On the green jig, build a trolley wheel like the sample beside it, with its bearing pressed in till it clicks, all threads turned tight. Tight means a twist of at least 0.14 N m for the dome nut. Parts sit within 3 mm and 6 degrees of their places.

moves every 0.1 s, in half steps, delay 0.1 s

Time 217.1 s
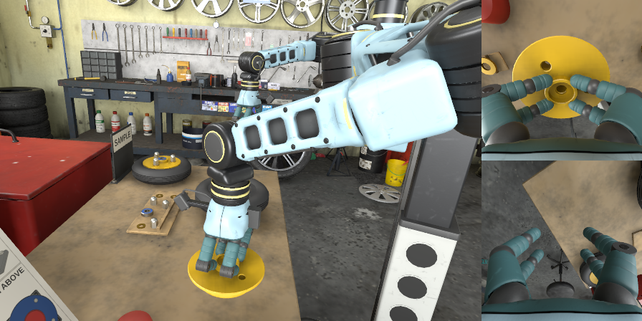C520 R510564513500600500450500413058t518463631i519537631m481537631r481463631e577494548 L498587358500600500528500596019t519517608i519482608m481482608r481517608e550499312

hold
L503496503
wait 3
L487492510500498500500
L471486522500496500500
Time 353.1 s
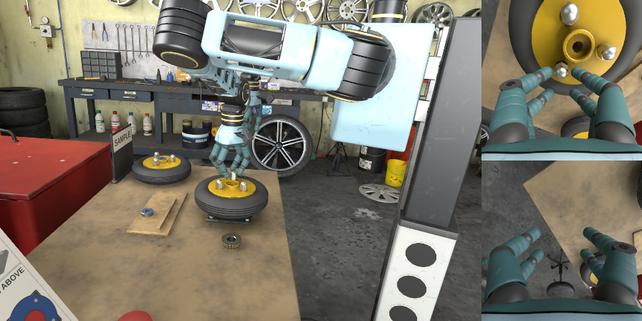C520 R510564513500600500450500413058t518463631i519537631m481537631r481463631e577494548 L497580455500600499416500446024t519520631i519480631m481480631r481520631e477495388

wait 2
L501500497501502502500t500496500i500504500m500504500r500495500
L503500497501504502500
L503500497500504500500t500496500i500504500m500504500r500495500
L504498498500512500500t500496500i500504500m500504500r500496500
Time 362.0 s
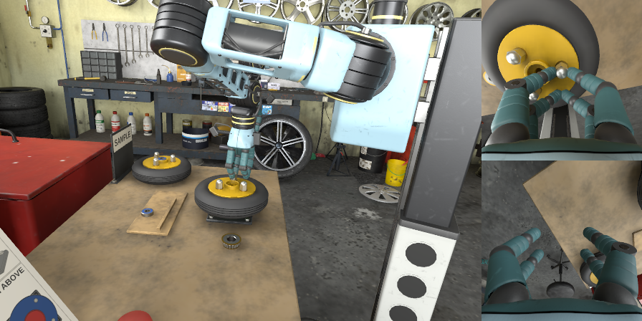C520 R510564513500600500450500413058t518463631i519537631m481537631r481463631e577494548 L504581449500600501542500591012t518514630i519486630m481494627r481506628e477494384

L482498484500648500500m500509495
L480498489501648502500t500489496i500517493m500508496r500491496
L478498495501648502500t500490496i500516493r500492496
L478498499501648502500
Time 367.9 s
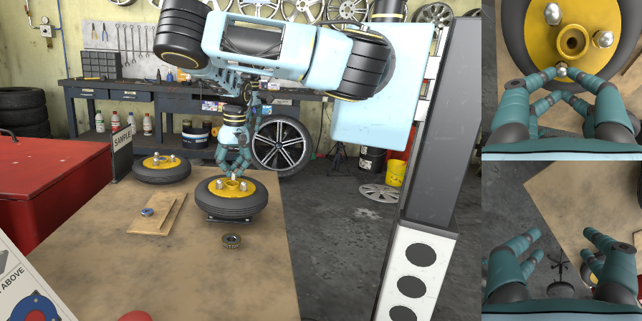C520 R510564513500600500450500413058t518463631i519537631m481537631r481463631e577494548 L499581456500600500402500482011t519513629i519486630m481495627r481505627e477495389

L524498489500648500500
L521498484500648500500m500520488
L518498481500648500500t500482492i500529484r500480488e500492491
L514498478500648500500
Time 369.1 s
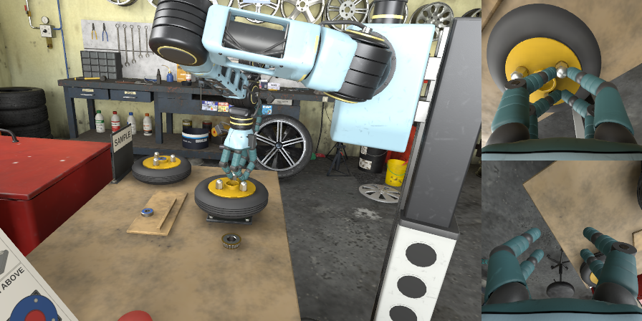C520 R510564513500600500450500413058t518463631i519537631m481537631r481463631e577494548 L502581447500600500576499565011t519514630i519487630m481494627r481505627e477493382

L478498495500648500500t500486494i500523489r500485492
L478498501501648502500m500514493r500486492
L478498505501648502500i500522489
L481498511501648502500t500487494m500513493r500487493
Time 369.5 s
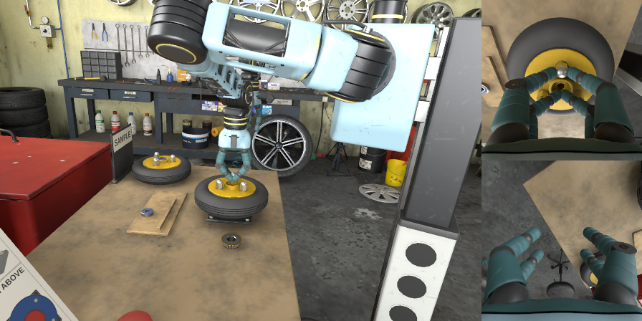C520 R510564513500600500450500413058t518463631i519537631m481537631r481463631e577494548 L498581447500600500596500473011t519514630i519486630m481494627r481505628e477493381

L484498514500648500500t500487495i500521490e500498509
L488498517500648500500i500520490m500512494r500488494
L491498519500640500500
L495498513500600500500
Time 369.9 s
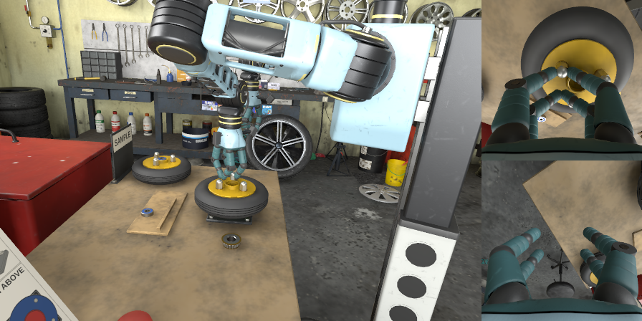C520 R510564513500600500450500413058t518463631i519537631m481537631r481463631e577494548 L495581449500600499542499409012t519514630i519486630m481494628r481505628e477493383

Lt499488495i500519491m500511494r500489494
hold
L502498499i500518492m500510495
Lt500489496r500490495
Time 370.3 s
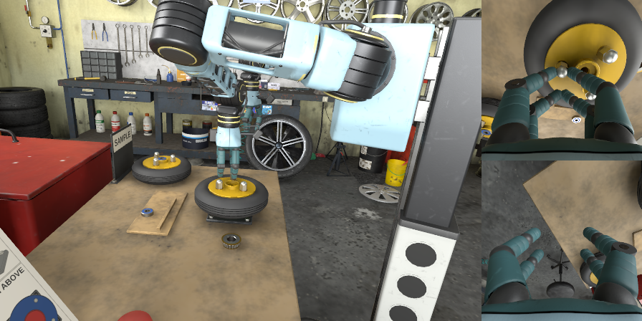C520 R510564513500600500450500413058t518463631i519537631m481537631r481463631e577494548 L495581451500600499510499400012t518514630i519486630m481494628r481505628e477494383

hold
Lt500494498i500509497m500505498r500495498
Lt499500500i500500499m500500499r500499500
L501498497500498500500t500502500i500498500m500498500r500502500
L501498497500496500500t500504500i500496500m500496500r500504500
L502498495500472500500t500504500i500496500m500496500r500504500
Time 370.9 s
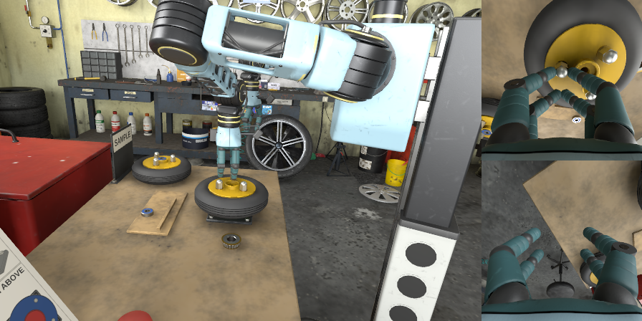C520 R510564513500600500450500413058t518463631i519537631m481537631r481463631e577494548 L495581451500600499510499401016t518516630i519484631m481492628r481507628e477493383

L505498487500430500500m500497500
L509498481500390500500t500501500m500493501r500508501e500494487
L512500479500366500500t500501500m500492502r500509502e500494487
L518500481500356500500i500499500m500493502r500508502e500498491
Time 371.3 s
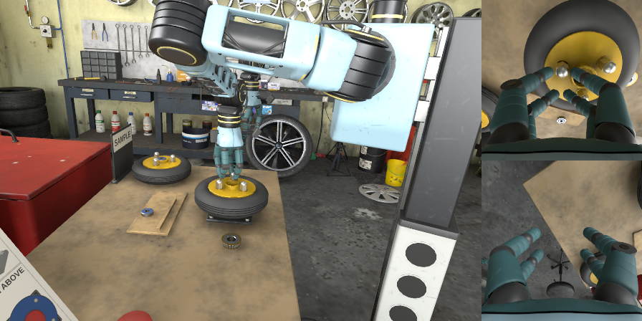C520 R510564513500600500450500413058t518463631i519537631m481537631r481463631e577494548 L495580449500600499551499414023t518519631i519481631m481487628r481513629e477493381

L520498486500352500500m500495502r500506501e500496489
L524498489500352500500r500504501
L524500494500352500500m500498501
L526500499500352500500
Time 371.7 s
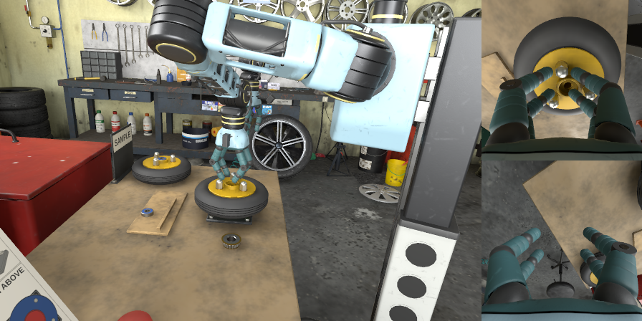C520 R510564513500600500450500413058t518463631i519537631m481537631r481463631e577494548 L498580447501600500596499472024t518520631i519480631m481481630r481519630e477492381

L524500504500352500500
L522498510500352500500e499500518
L519498513500352500500e500498520
L516500517500352500500e501498526
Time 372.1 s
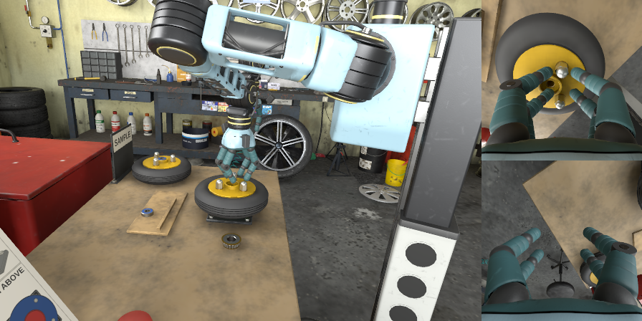C520 R510564513500600500450500413058t518463631i519537631m481537631r481463631e577494548 L502580447500600500583500555024t518520631i519480631m481480631r481520631e477493382

L513500518500352500500m500499500
L507500521500350500500
L501500522500350500500
L497498521500352500500
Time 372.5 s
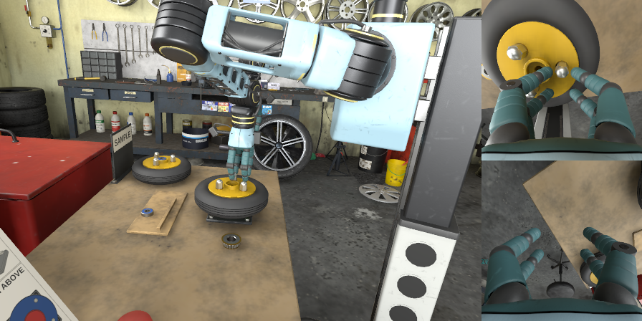C520 R510564513500600500450500413058t518463631i519537631m481537631r481463631e577494548 L504580451500600500500500600024t518520631i519480631m481480631r481520631e477494387

L491498519500352500500e500506515
L488500517500352500500e501502513
L484500514501352502500e501498508
L482500508501352502500e501500502
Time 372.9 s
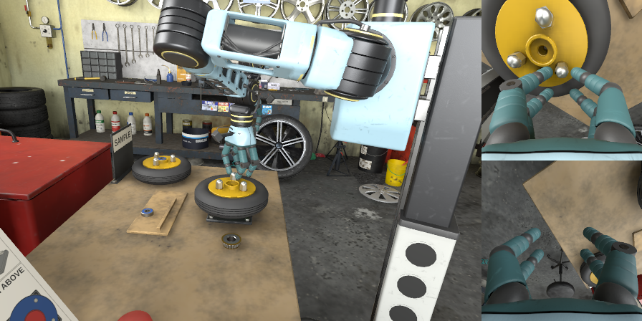C520 R510564513500600500450500413058t518463631i519537631m481537631r481463631e577494548 L503580454500600500431500572024t518520631i519480631m481479631r481520631e477495389

L478498505500352500500e499502498
L478498499500352500500e499500492
L478498495500352500500
L483500492500378500500
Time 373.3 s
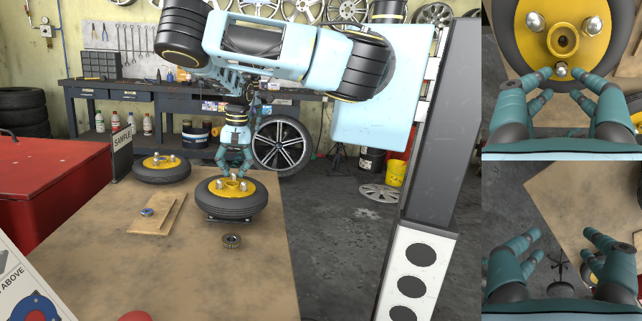C520 R510564513500600500450500413058t518463631i519537631m481537631r481463631e577494548 L499580456500600500400500493024t518520631i519480631m481479631r481520631e478495389

L491498495500424500500
L497500497
hold
hold
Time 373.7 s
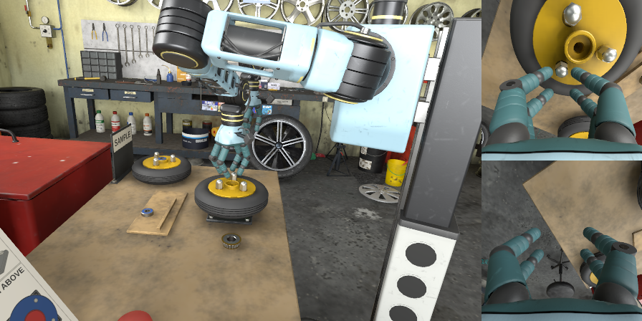C520 R510564513500600500450500413058t518463631i519537631m481537631r481463631e577495548 L497580455500600499418500442024t518520631i519480631m481479631r481520631e477495388

hold
Lt500496500i500504500m500504500r500496500
L504498498500504500500
Li500504500m500504500r500496500
L504498498500512500500t500496500i500504500m500504500r500496500
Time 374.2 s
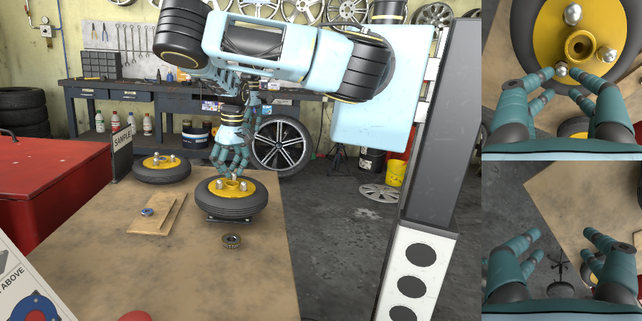C520 R510564513500600500450500413058t518463631i519537631m481537631r481463631e577495548 L497580455500600499418500443018t518517631i519483631m481482631r481517631e477495388

L507500501501546502500t500497499i500506498m500506498r500494498
L515500504501588502500t500484493i500524488m500524488r500476488
L521500503500622500500t501475485i500538474m500537475r500463475
L524498500500636500500t500474485i500539473m500533476r500467476e501496506
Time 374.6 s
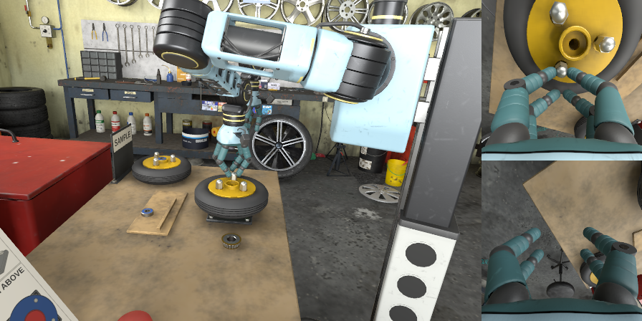C520 R510564513500600500450500413058t518463631i519537631m481537631r481463631e577495548 L499580456499600500402499481010t518513629i519487630m481495626r481505626e477495389

L524500494500640500500t500476487i500536476m500526482r500474482e501498506
L522500490500642500500t500478489i500534478m500525483r500476483e500492500
L520500486500642500500t500479489i500533479m500524484r500476484
L519500483500642500500t500480490i500532480m500523485r500477485
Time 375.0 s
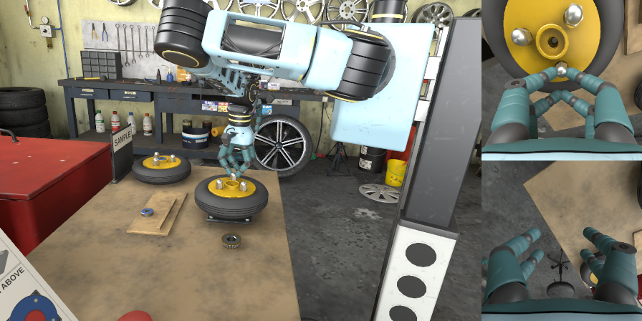C520 R510564513500600500450500413058t518463631i519537631m481537631r481463631e577494548 L502580455500600500420500560009t518512629i519487629m481495626r481505626e478494389

L512500479500642500500i500532481m500523486r500478486
L509500476500642500500i500531481m500522486
L504498476500642500500e499494483
L500498476500642500500t500481491i500531482m500521487r500479487e500490480
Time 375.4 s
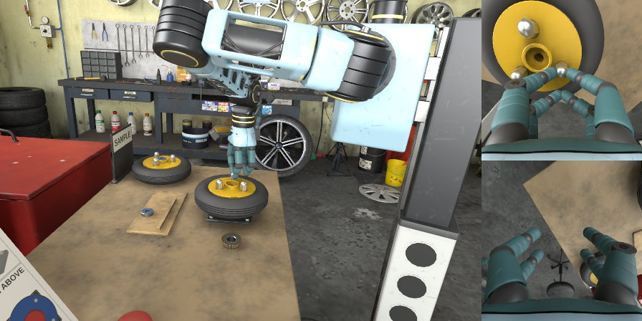C520 R510564513500600500450500413058t518463631i519537631m481537631r481463631e577494548 L504580452500600500480500598009t518513629i519487630m481495627r481505627e477495387

L496498476500642500500i500530482e500492480
L492498477500642500500e499496478
L486500480500642500500t501482491i500529483m500520487r500480487e499494478
L484500483500642500500t501482492i500529484m500520488r500480488
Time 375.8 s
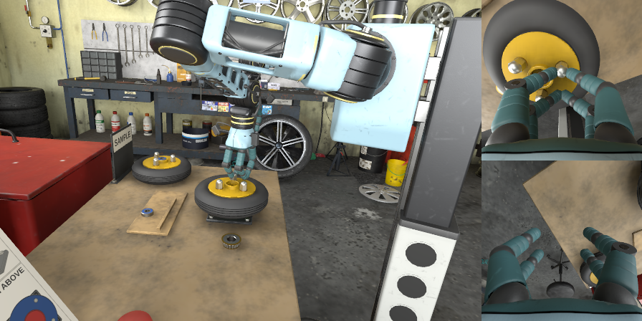C520 R510564513500600500450500413058t518463631i519537631m481537631r481463631e577494548 L503580448500600500560500580009t518513629i519487630m481495627r481505627e477493384

L481498487501642502500
L479498492501644502500
L479500497500644500500i500527485m500519489r500481489
L479500503500644500500t500483493i500526486m500517490r500483490e500498500
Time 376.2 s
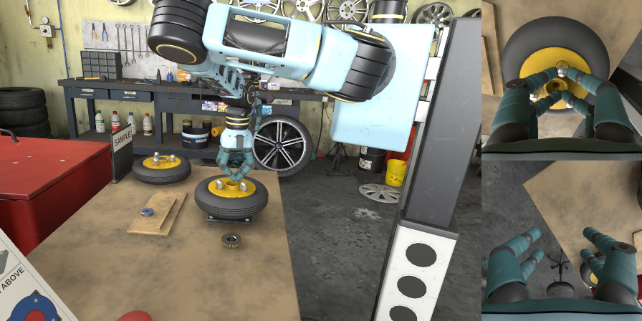C520 R510564513500600500450500413058t518463631i519537631m481537631r481463631e577494548 L499580446500600500600500499009t519513630i519488630m481495627r481505627e477493380

L481500506500642500500t499484493i500525487m500516491r500484491
L483498510500642500500t499485493i500524487m500515491r500485491
L485500516501642502500t500486494i501522488m500514492r500486492
L488500517501642502500t500487494i501521489m500513493r500487493
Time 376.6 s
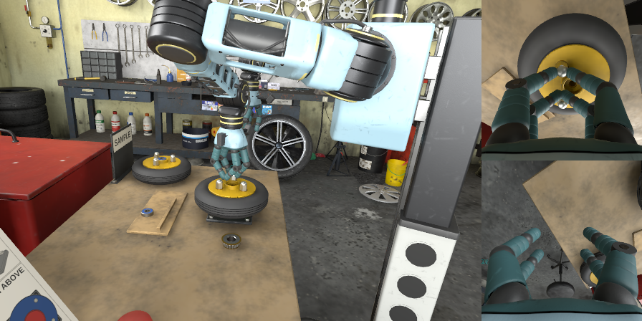C520 R510564513500600500450500413058t518463631i519537631m481537631r481463631e577494548 L496580448501600500573499432010t518513630i519487630m481495627r481505627e477493381

L493498519501642502500t500487495m500512494r500488494e501502522
L498498519500634500500i501520490e501500522
L500498513500596500500i501520490
L501500506500552500500t500488495m500511494r500489494
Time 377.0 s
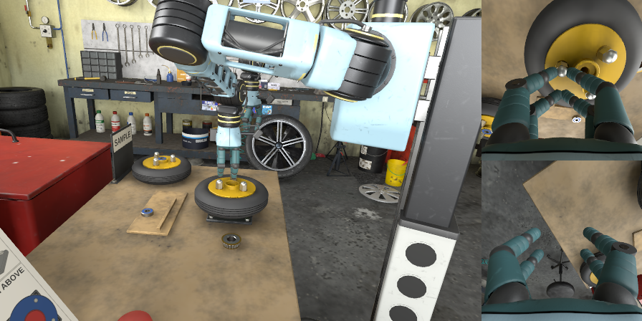C520 R510564513500600500450500413058t518463631i519537631m481537631r481463631e577494548 L495580451500600499495499400010t518513630i519487630m481494627r481505627e477493384

Li501519491m500510495r500490495
Lt500489495i501518491
Lt500489496i501518492r500491496
Li501517492m500509496
Lt500495498i500509496m500505498r500495498
L501498497500498500500t500500499i500501500m500500499r500500499
L501498497500496500500t500502500i500498500m500498500r500502500
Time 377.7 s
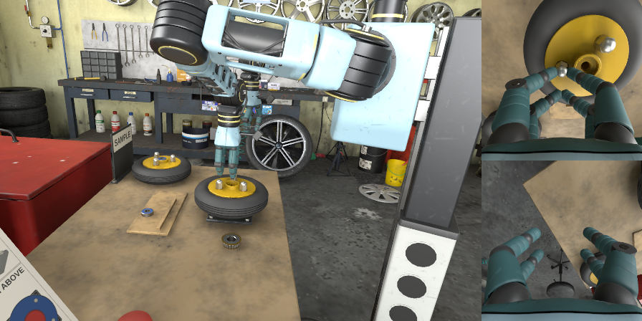C520 R510564513500600500450500413058t518463631i519537631m481537631r481463631e577494548 L495580452500600500487500401011t518514630i519486630m481494628r481506628e477493384

Lt500504500i500497500m500496500r500504500
L502500495500474500500m500497500r500503500
L503500488500434500500t500502500
L505500482500394500500i500498500m500495501r500505501
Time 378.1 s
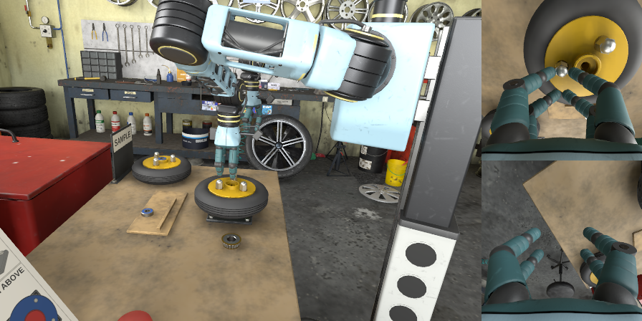C520 R510564513500600500450500413058t518463631i519537631m481537631r481463631e577494548 L495580451500600499492499400017t518517630i519484631m481491628r481509628e477493384

L508500479500370500500t500501500i500498500m500493502r500507502e500498487
L512500479500362500500t500501501m500493503r500508503e500494487
L515498480500360500500t500501501i500498500m500494502e501494488
L519498485500360500500t500501501r500504502e500496491
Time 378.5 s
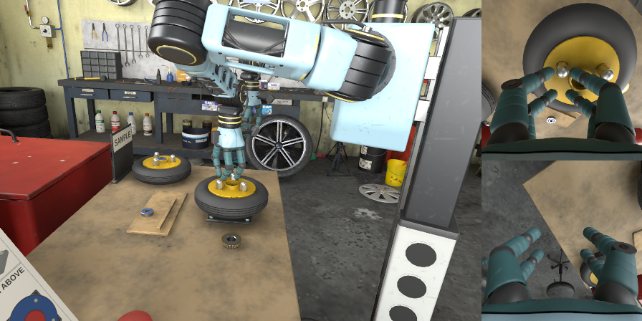C520 R510564513500600500450500413058t518463631i519537631m481537631r481463631e577494548 L496581448500600500556499417020t518518630i519482631m481485629r481515629e477493382

L521498488500360500500m500497501e500500496
L524500494500358500500e500502504
L523500498500358500500r500501500e500502509
L523500503500358500500e500502513
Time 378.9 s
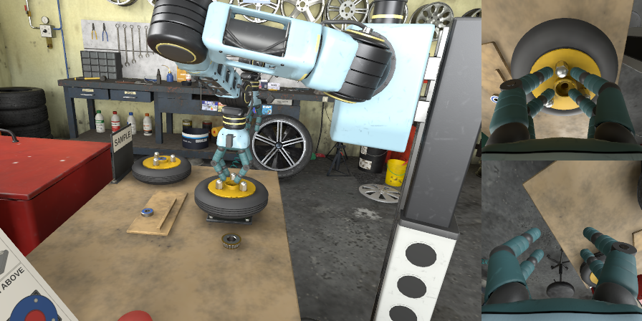C520 R510564513500600500450500413058t518463631i519537631m481537631r481463631e577494548 L499580446500600500600500496023t518519631i519480631m481481631r481519631e477492381

L522498505500358500500e500506515
L520498511500358500500e500502513
L517498514500360500500e500504520
L515500518500360500500e500504524
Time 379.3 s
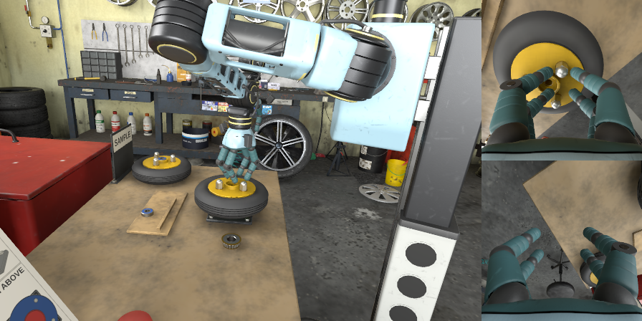C520 R510564513500600500450500413058t518463631i519537631m481537631r481463631e577494548 L502580448500600500577500564023t518519631i519480631m481481631r481519631e477493383

L511500519500358500500e500506524
L505500520502358499500e501506517
L500500520502358499500
L496498520500360500500
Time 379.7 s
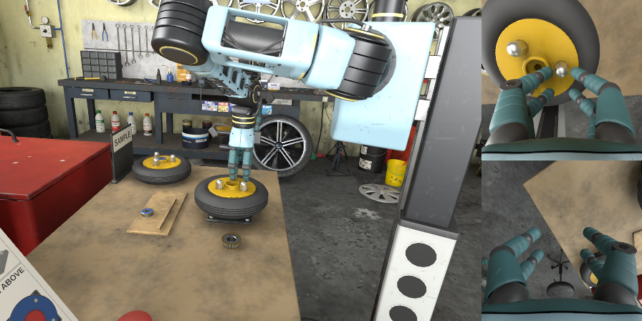C520 R510564513500600500450500413058t518463631i519537631m481537631r481463631e577494548 L504580451500600500505500600023t518519631i519480631m481481631r481519631e477493386

L491498519500360500500
L488500517500360500500
L483500512500358500500e500504511
L482502508500358500500e500500504
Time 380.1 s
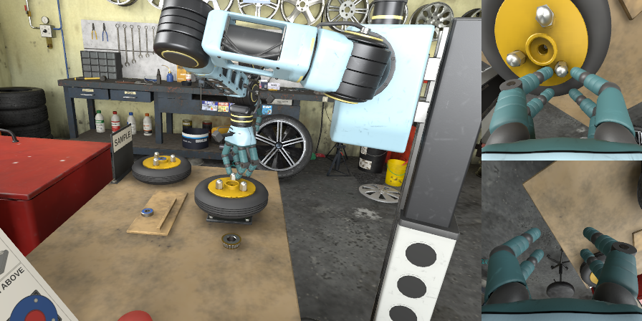C520 R510564513500600500450500413058t518463631i519537631m481537631r481463631e577494548 L502580455500600500423500563023t518519631i519480631m481481631r481519631e478495389

L480504505500358500500e500502504
L480508500500360500500e499506498
L480510494500360500500e499504492
L483510492500384500500e499506492
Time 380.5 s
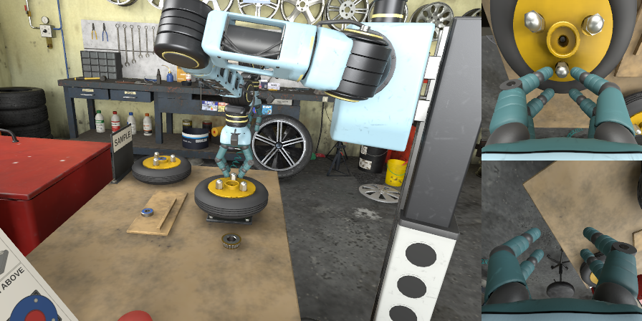C520 R510564513500600500450500413058t518463631i519537631m481537631r481463631e577494548 L499581456500600500400500495023t518519631i519480631m481481631r481519631e477495389

L490506493500428500500
L497502497500468500500
hold
hold
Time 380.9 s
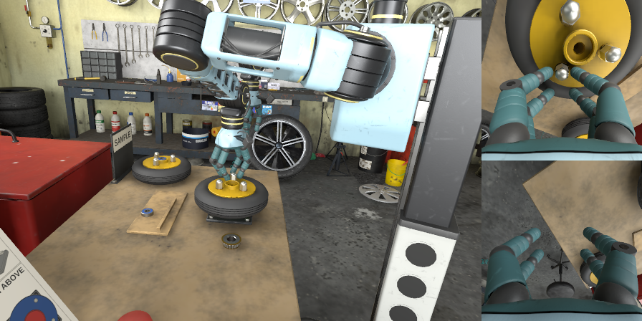C520 R510564513500600500450500413058t518463631i519537631m481537631r481463631e577494548 L497583455500600499416500446023t518519631i519480631m481481631r481519631e477496388

hold
L502500499501502502500t500495500i500504500m500505500r500495500
L502498499501504502500
Lt500495500m500505500r500495500
L502498499500504500500t500499500i500504501m500505500r500495500
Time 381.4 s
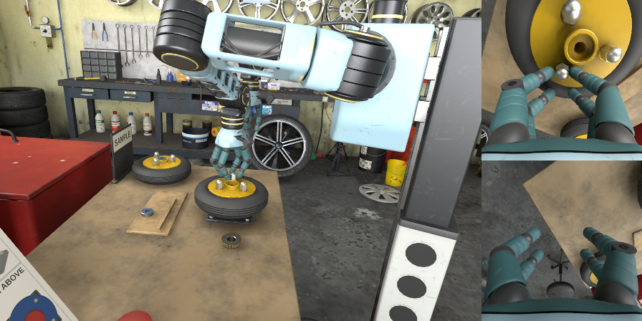C520 R510564513500600500450500413058t518463631i519537631m481537631r481463631e577494548 L497583455500600500416500446017t518516631i519483631m481484631r481516631e477496388

L502500499500504500500i500504501m500505500r500495500
L504500498500510500500t500499499i500499500m500502500r500498500
L509500500500538500500t500485494i500519491m500519491r500481491
L512500501500572500500t500473485i500536476m500534476r500466476
